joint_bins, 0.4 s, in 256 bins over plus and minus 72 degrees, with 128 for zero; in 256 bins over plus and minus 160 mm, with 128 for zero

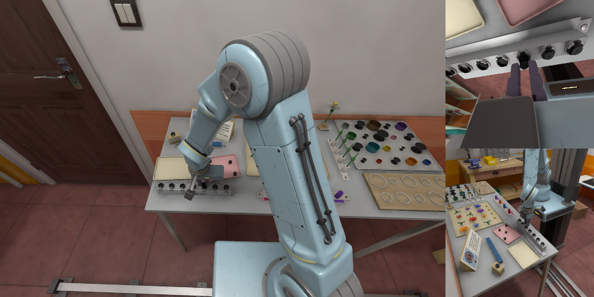R joints -33 32 10 125 -20 27 48, 366 269 76, 0 0 -100, -1 -100 0, 14. Torso joints 495. Base. Camera 16 186 698, 63 1 -77, 2 -100 0

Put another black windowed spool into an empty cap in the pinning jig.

127 129 127 129 128 123 130 42 128 128 128 128
